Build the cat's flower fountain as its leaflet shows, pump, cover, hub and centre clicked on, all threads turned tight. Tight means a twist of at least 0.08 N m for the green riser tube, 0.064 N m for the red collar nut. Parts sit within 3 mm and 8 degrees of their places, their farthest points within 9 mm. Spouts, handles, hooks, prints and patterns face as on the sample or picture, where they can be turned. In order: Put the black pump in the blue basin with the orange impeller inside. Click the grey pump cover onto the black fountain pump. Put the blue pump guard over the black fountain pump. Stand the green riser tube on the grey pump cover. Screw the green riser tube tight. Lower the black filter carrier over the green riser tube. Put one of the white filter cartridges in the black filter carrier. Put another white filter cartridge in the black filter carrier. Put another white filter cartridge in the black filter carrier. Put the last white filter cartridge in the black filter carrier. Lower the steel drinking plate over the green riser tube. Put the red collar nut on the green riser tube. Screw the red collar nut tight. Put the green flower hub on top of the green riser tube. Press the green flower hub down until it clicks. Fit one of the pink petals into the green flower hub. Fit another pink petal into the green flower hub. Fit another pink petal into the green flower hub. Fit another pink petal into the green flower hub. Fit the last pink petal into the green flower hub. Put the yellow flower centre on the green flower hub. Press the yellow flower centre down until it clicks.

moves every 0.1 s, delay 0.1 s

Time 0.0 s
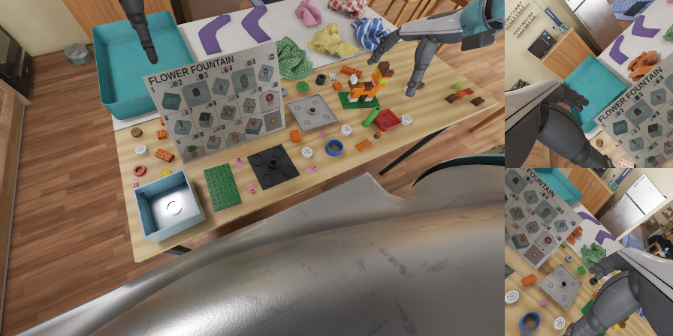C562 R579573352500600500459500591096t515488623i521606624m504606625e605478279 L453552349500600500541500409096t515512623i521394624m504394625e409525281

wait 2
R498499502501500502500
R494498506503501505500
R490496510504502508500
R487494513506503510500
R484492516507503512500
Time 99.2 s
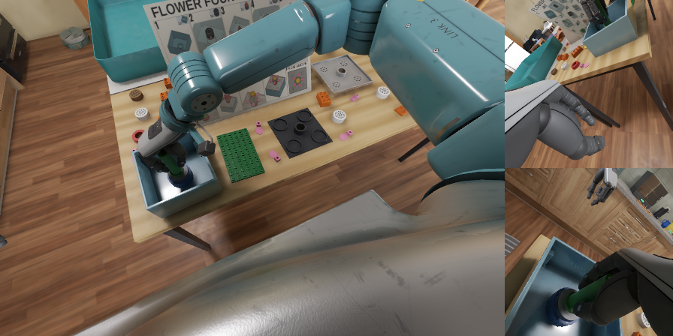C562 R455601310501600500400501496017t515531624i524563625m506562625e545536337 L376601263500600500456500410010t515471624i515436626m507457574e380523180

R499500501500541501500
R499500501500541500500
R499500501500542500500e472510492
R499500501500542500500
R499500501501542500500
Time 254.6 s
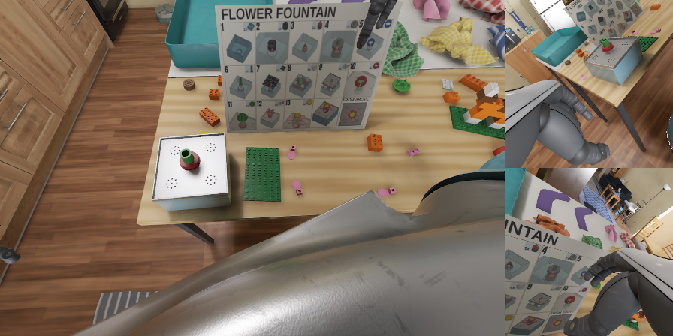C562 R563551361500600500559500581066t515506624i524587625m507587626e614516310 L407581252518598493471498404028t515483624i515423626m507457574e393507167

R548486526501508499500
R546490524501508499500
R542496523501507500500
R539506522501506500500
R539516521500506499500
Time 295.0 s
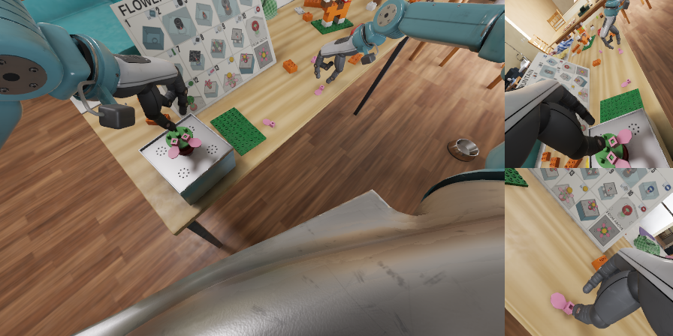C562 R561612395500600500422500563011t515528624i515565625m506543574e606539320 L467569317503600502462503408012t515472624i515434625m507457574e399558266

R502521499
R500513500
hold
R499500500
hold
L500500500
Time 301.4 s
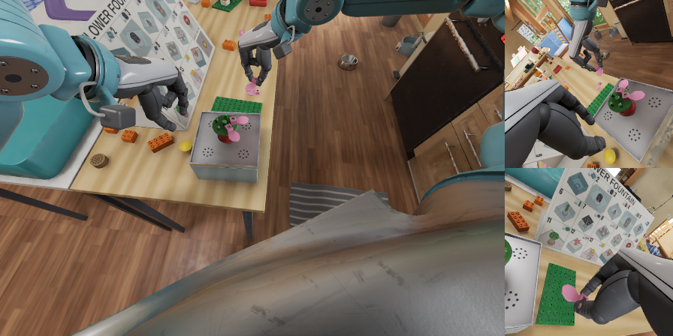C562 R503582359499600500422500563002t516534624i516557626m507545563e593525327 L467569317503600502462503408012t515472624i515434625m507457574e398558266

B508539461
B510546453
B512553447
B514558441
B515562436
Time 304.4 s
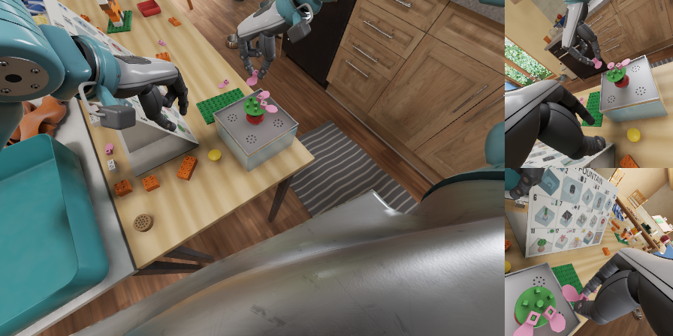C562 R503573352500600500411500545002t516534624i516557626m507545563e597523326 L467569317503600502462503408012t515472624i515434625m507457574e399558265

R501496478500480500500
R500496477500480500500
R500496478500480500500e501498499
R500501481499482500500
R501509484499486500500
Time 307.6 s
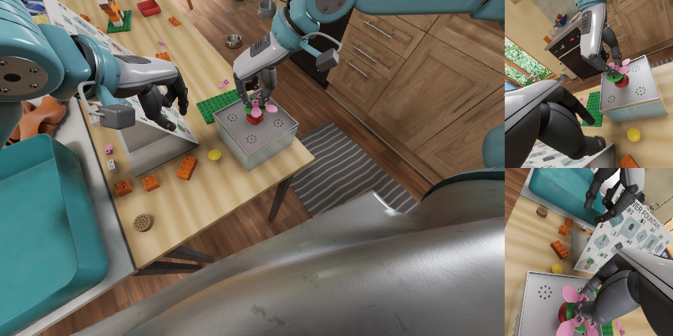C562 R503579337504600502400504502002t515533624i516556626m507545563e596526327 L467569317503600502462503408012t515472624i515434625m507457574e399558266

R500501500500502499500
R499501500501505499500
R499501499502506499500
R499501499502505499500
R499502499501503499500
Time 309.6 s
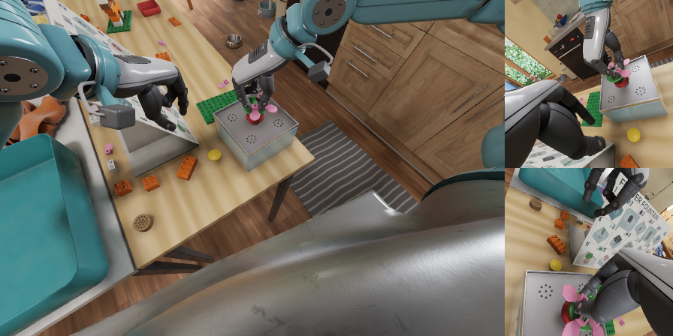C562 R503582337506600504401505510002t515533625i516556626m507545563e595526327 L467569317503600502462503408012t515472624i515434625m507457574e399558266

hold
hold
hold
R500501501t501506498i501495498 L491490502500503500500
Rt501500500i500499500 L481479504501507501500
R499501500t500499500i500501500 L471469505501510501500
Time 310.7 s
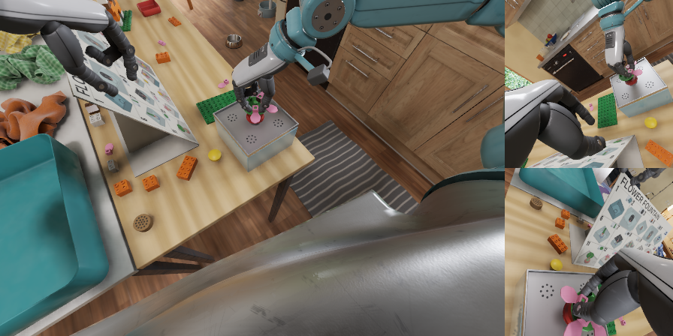C562 R503582337506600504401505510008t515529625i516559626m507545563e595526327 L447548321502600504440504420012t515472624i515434625m507457574e390546261

R501481499t500499500i499505500m500499508 L450496509502517502500
R504475500500501500500 L446499509502518501500
R514477502500503500500 L446501509502519501500
R525483505499504500500m500500502e522496485 L447502510503519502500
R536494508499505500500m500500502e528501479 L451506510503517502500
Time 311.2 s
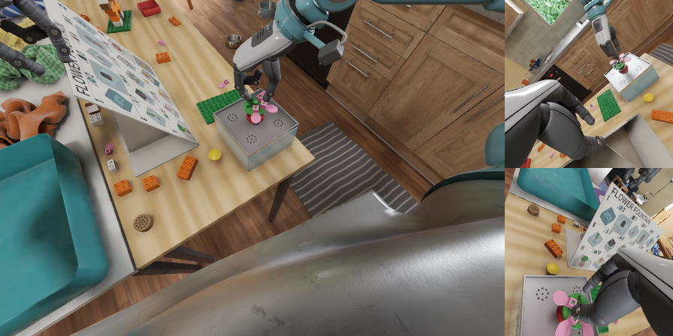C562 R507572337506600504401505513012t515527625i515566626m507543571e601524324 L420547326502600507418505443012t515472624i515434625m507457574e388543258

R543504509500506500500m500500502 L455512508502515502500
R547510509500507500500m500500502 L463523506502513502500
R549511510500508499500 L472532505502510502500
R550511510500508499500 L482540504501506501500
R550511510500508499500 L491544503500503501500
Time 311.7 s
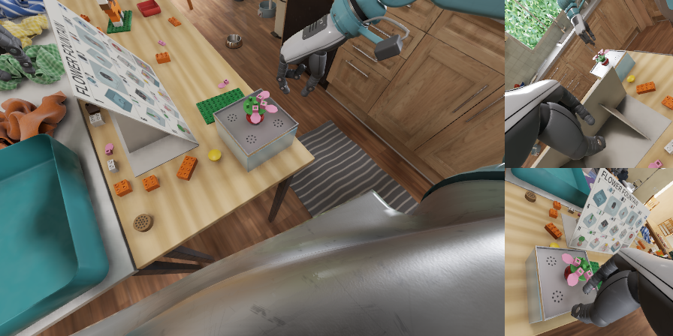C562 R530575342506600503403505525012t515528625i515566626m507543574e618530307 L400558330502599510407506464012t515472624i515434625m507457574e388544258

R550510510500507500500 L497550501
R550510510500507500500 L499553500
R549511510500508500500 L499555500
R548510510500508499500e512510470 L500555500
R541509508500506499500e508510477 L500555500e504523492
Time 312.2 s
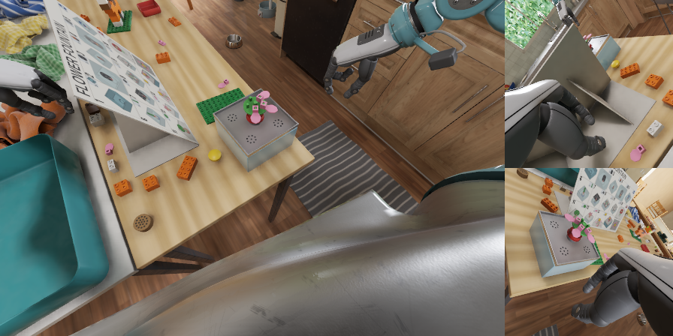C562 R556581347506600502408505538012t515528625i515566626m507543574e628536288 L398585330502600510406505466012t515472624i515434625m507457574e389558255

R531507506500504499500 L500553500e505519494
R516503504500503500500 L500544500e506514496
R506502501 L501536499
L500520500
hold
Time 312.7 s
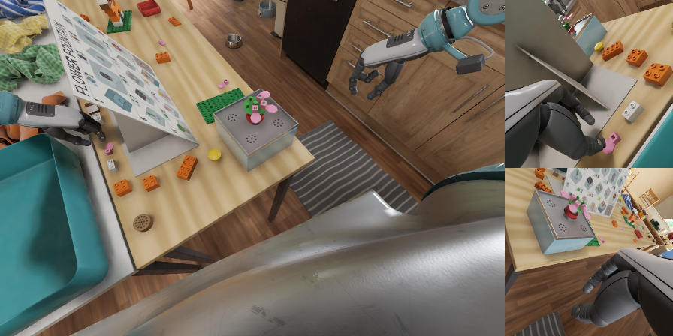C562 R567583349506600501410505544012t515528625i515566626m507543574e630538283 L399608330502600510406505466012t515472624i515434625m507457574e392565253

hold
hold
L501508502500498500500
L501517503500495500500
L501522502
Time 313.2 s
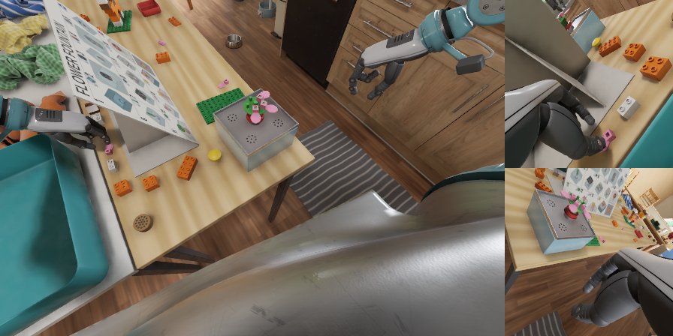C562 R567583349507600501410505543012t515528625i515566626m507543574e630538283 L399612330501600510407505463012t515472624i515434625m507457574e393567252

L500520501
L501513500
hold
L500500500
hold
Lt500497500i500502500
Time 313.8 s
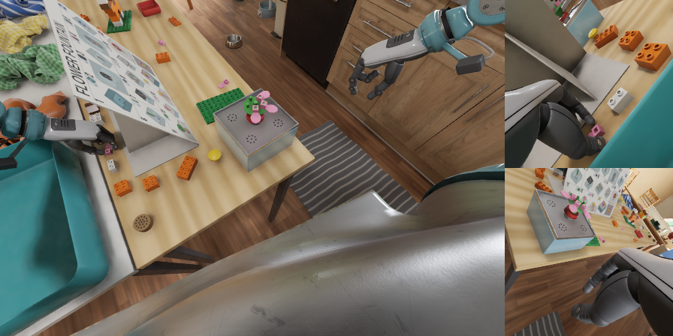C562 R567583349507600501410505543012t515528625i515566626m507543574e630538283 L399617331501600510408505462012t515472624i515434625m507457574e394568253

L500500500t500495500i500504500
L500501500t500495500
Lt500495500i500504500
Lt500495500i500504500
Lt500495500i500504500
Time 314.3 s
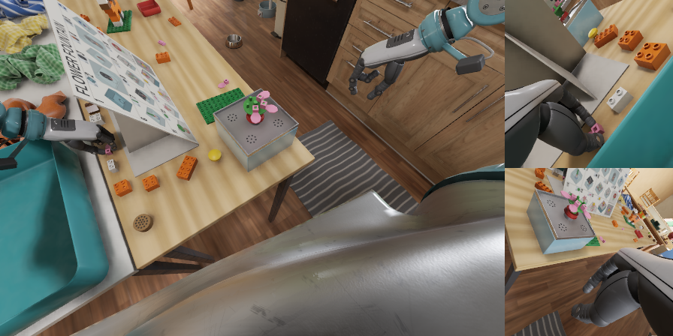C562 R567583349507600501410505543012t515528625i515566626m507543574e630538283 L399618331501599510408505462003t515466625i515439625m507457574e394568253

Lt500495500i500505500
Lt501497499i501503499
L500499500t501493497i501507497m500500498
L500488500t502489496i502510496m500500497
L500473500t501489496m500500497
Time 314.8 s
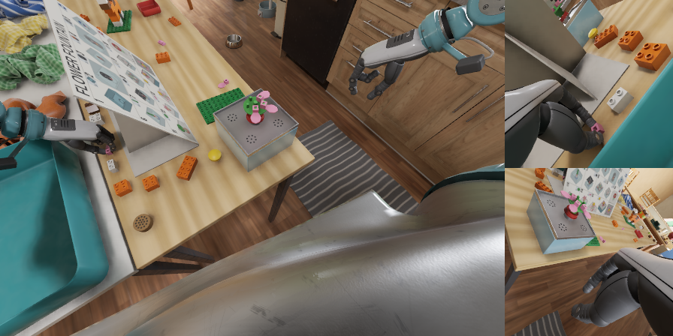C562 R567583349507600501410505543012t515528625i515566626m507543574e630538283 L399616330501600510408505462001t515465624i516441625m507457572e393568252

L500459500m500500497
L500450500m500500497
L500445500m500500497
L500445500
L500445500m500500497
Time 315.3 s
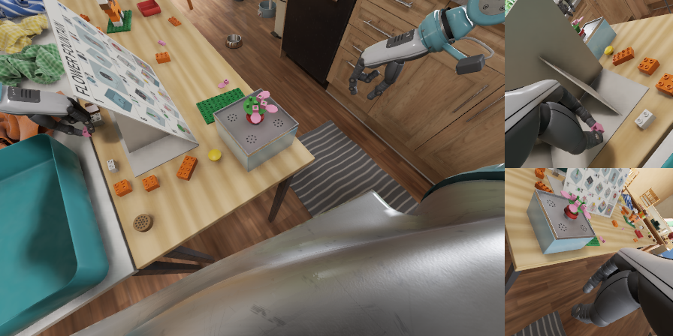C562 R567583349507600501410505543012t515528625i515566626m507543574e630538283 L399590331501599510408505462000t515464624i516441625m507457568e389559253

L500445500e495473507
L500445500e496471508
L500446500m500500497e499470510
L503449501
L507453501500499500500
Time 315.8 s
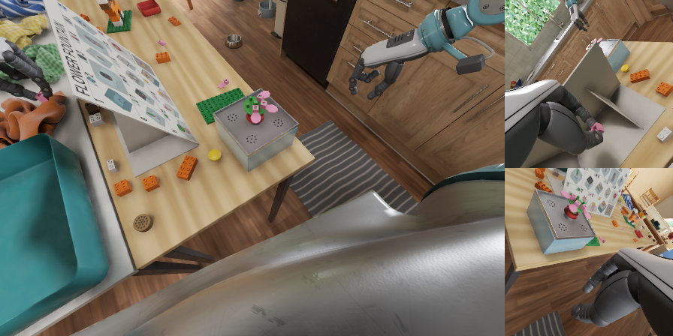C562 R567583349507600501410505543012t515528625i515566626m507543574e630538283 L399562331501599510408505462000t515464624i516441625m507456564e388545258

L514459502m500499499
L523465504500498500500
L533476506500498500500
L542487507500497500500
L548495508500496499500
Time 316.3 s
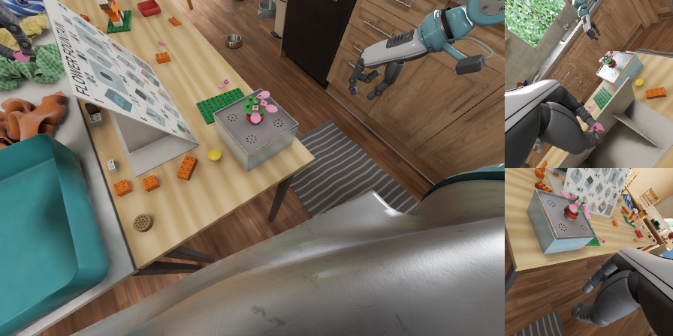C562 R567583349507600501410505543012t515528625i515566626m507543574e630538283 L413546333500599510409505458001t515464624i516441625m507455563e392538263

L552499508500496499500
L552504508500497500500
L550508508500497500500
L550513508500497499500e513509510
L550517508500496499500
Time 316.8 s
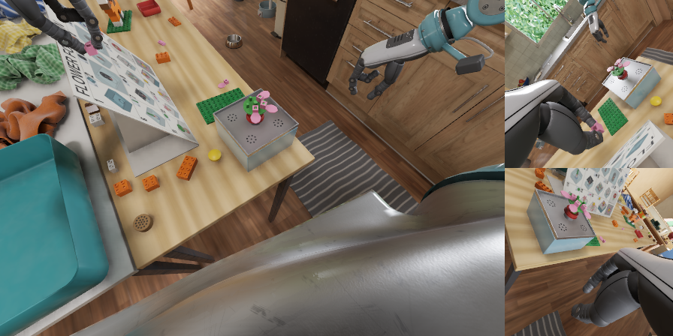C562 R567583349507600501410505543012t515528625i515566626m507543574e630538283 L440549337500600510412505453001t515464624i516441625m507455563e399543270

L551519508501496500500
L551519508501497500500
L551520508500497500500
L551519508500496499500
L551519508500496499500
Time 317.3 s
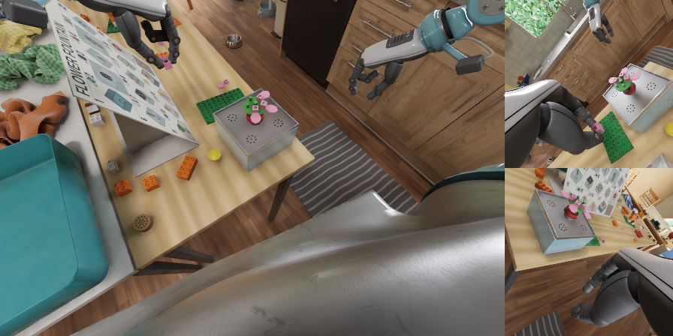C562 R567583349507600501410505543012t515528625i515566626m507543574e630538283 L467559341499600510416505446001t515464624i516441625m507455563e410548277

L551519508500497500500
L551519508501496500500
L551519508501496500500
L546520507500497500500e524495510
L539522506500498499500e514486508
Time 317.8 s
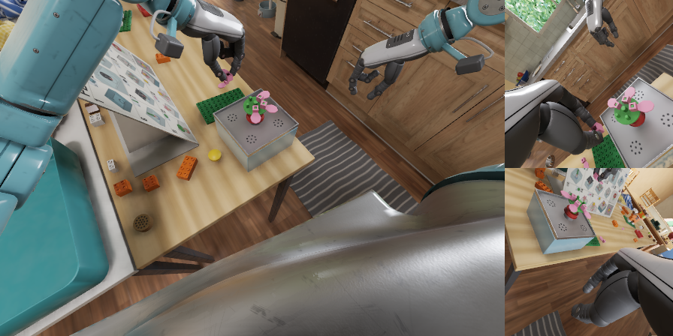C562 R567583349507600501410505543012t515528625i515566626m507543574e630538283 L494569345498600510419504441001t515464624i516441625m507455563e426550283

L524525504501498499500e504488504
L510526502e497494500
L501518500e495498499
L499507500
L499501500500500500500
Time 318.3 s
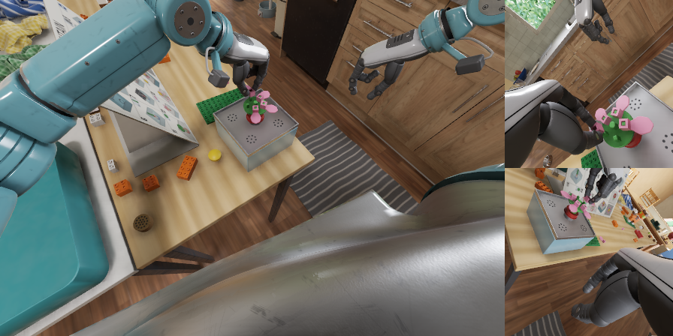C562 R567583349507600501410505543012t515528625i515566626m507543574e630538283 L500579347499599510420505440001t515464624i516441625m507455563e426546284

hold
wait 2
Lt502490497
L499499500
hold
hold
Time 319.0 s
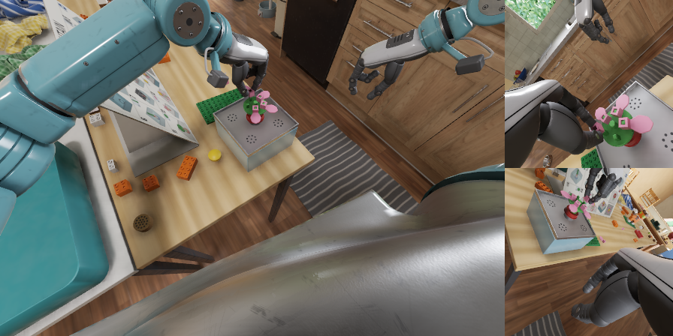C562 R567583349507600501410505543012t515528625i515566626m507543574e630538283 L500579347499599510420505440001t516464624i516441625m507455563e426546284

hold
L500501500501499500500
L500502499502497500500
L499503499502497500500
L500504499
L500505500
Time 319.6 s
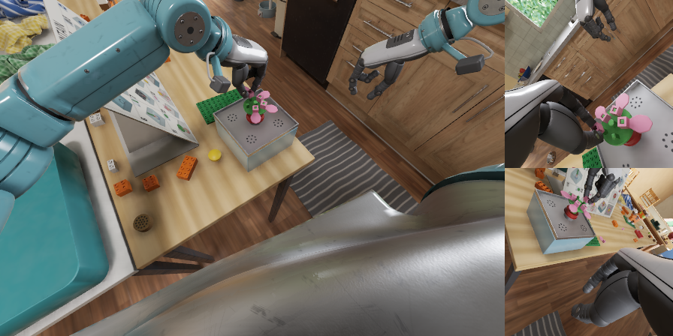C562 R567583349507600501410505543012t515528625i515566626m507543574e630538283 L500580346498599512422507437001t516464624i516441625m507455563e425547284

L500505500
L500505500
L500505500
hold
hold
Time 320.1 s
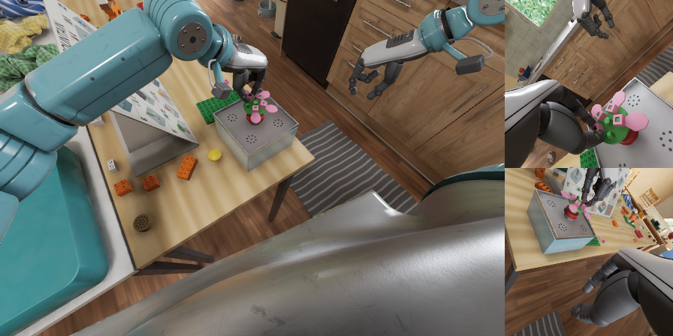C562 R567583349507600501410505543012t515528625i515566626m507543574e630538283 L500582346499599512422507438001t516464624i516441625m507455563e425549283

hold
L500501500t501495499i501505499
L500502500t499500500i500501500
Lt500501500i500499500
R498500501 Lt500502500i500499500
R488502507500501500500 L499499501i500498500
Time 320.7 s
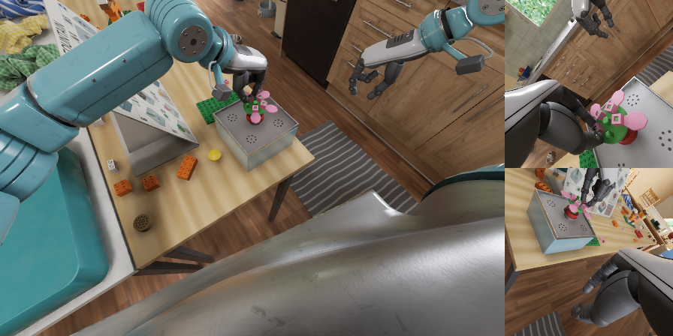C562 R567583349507600501410505543012t515528625i515566626m507543574e630537284 L500583346498599512422507438004t515466624i516440625m507455563e425549283

R475505515500503500500 L498497502t500503500i499497500
R463508522500505501500 L498493502t500503500i499496500
R455510526500506501500 L498489502t500504500m500501503
R451511528500506501500 L498481500t500503500m500500504
R450511529500506501500 L494474498m500501504
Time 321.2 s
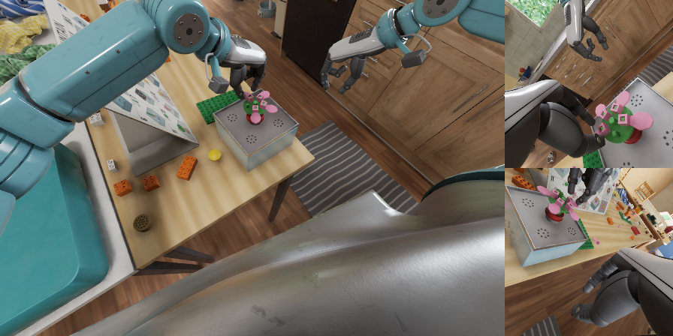C562 R548587360506600500414505551012t515528625i515566626m507543574e621533303 L499578347498599513422507438010t515470624i515435626m507456565e425546284

R450511529500506501500 L483473491500499500500m499500507
R450511529501506502500e462493541 L472476485500498500500t500501500
R450510529501506502500 L462479479500497500500m500500505
R450509529501507501500 L457480477500497500500m500500502
R450511529501507501500 L455480475499497500500m500500502e460491478
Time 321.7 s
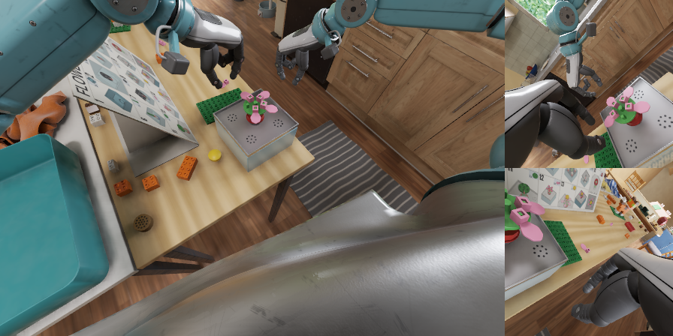C562 R522593375504600499420504560012t515528625i515566626m507543574e600530325 L484565339498599513425507435011t515471624i515435626m506457573e410542278

R450511529501506501500 L454479475499498500500
R451511529501506501500 L454479475499498501500
R451510529501507502500e445504520 L454480475499497501500
R450510530501507502500 L454479475500497500500
R451510530501506501500 L454479475500497500500
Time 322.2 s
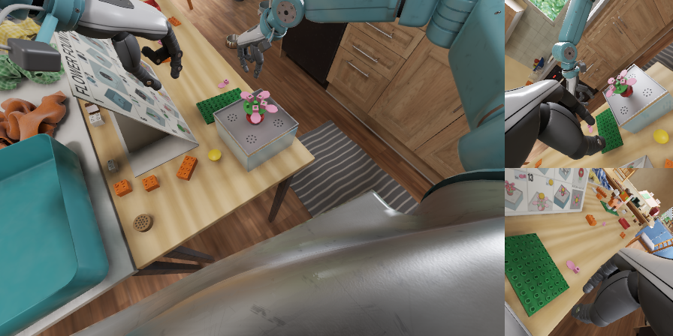C562 R495598390502600499427502569012t515528625i515566626m507543574e572533336 L459554326497599513428507431011t515472624i515435626m506457574e391538263

R453511528501506501500 L454481475499497500500
R458513526501506501500 L454483476499497500500
R470519519501504501500 L454488475
R482523511501502501500 L454494475499498500500
R493517505 L455500475499497500500e481500456
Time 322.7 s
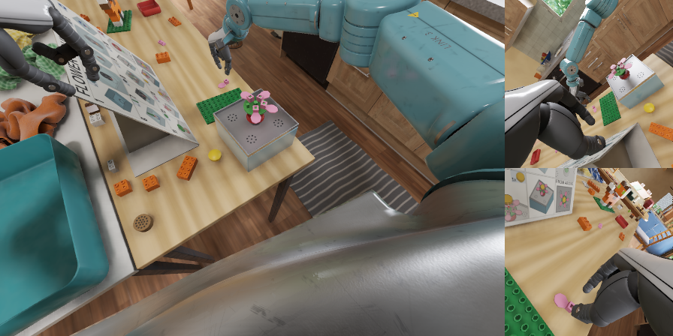C562 R477607401500600499433501574012t515528625i515566626m507543574e545542336 L435547312497599513431507428011t515472624i515435626m506457574e379537244

L457505476500497501500
L462515479500497501500
L468526483
L478537489499499500500
R500500501 L487543494
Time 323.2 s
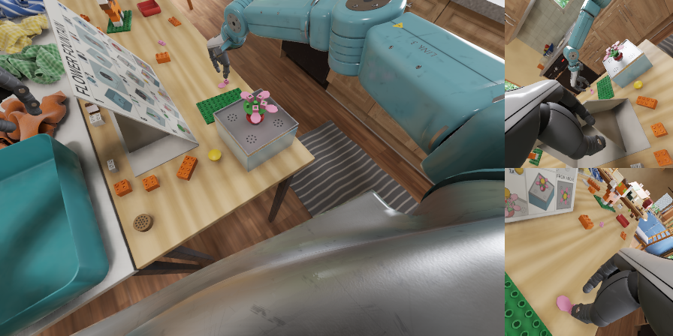C562 R476609402500600500433500574012t515528625i515566626m507543574e544544336 L417557302496599512434507425011t515472624i515435626m506457574e373541222

L493549496500499500500
L494551497
L495546497
L497536498
L498520499
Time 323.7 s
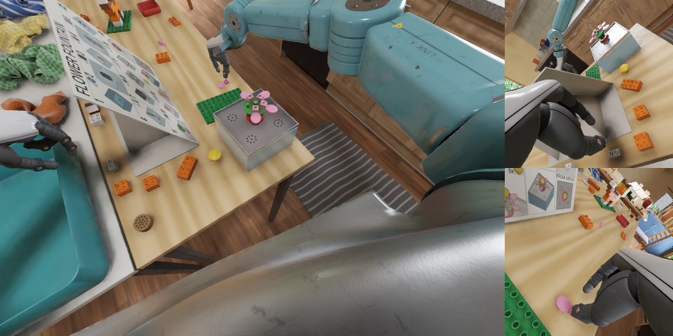C562 R476609402500600500433500574012t515528625i515566626m507543574e544544336 L414581301496599512435507424011t515472624i515435626m506457574e373547213

hold
hold
hold
R504508503500501500500
R507516505500502500500
R506522503500502500500
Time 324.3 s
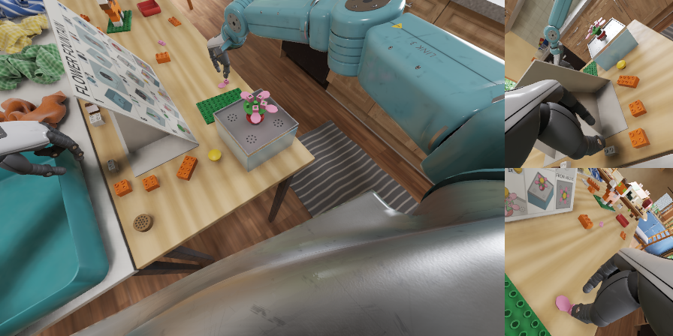C562 R477611403500600500434500575012t515528625i515566626m507543574e543546336 L413582301496599512435507424011t515472624i515435626m506457574e373548212

R502521501
R500514500
R499505500
hold
hold
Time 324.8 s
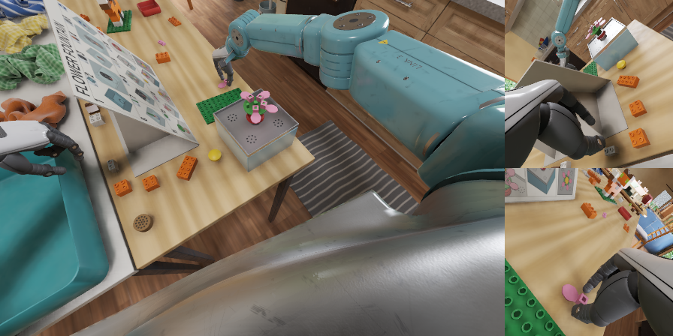C562 R478618403500600500435500576012t515528625i515566626m507543574e541549334 L413582301496599512435507424011t515472624i515435626m506457574e373548212

R500501500t500505500i500497500
R500502500t499507500i500494500
Rt499507500
Rt500508499i501494500
Rt500508499i501494500
